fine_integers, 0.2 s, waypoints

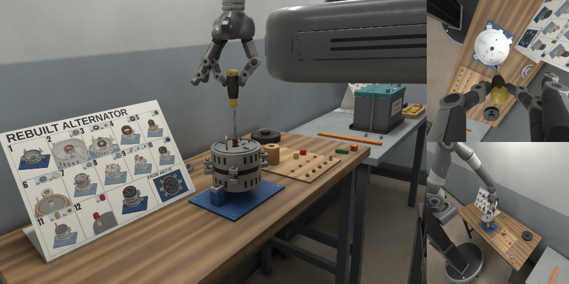R 415 -290 313, 5 0 -100, 98 18 5, 25, tips 0 -23 174, 30 101 174, 0 25 177, -30 94 176. Base. Camera 21 530 433, 47 -82 -31, -88 -48 -7
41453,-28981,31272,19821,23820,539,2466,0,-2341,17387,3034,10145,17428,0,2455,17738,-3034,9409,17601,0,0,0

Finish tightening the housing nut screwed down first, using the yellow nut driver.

41753,-29028,31139,20819,23527,65,943,0,627,16037,3034,10758,17005,0,-2278,15215,-3034,9505,17597,-3,-14,0
